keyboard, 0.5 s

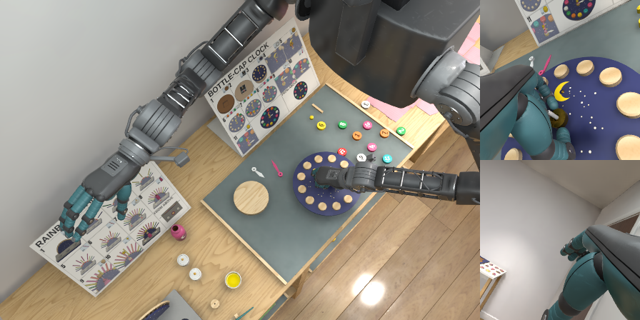R -329 790 233, -40 67 -62, -44 -74 -52, 96, tips 15 -12 123, 21 106 124, 4 106 125, -13 107 122. L 185 1398 535, 1 100 0, 91 -1 -41, 18, tips 17 -24 107, 17 -70 108, 7 -43 74, -10 -40 66. Base. Camera 1439, -7 91 41, 100 8 0

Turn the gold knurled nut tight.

L> d4 s1 q46
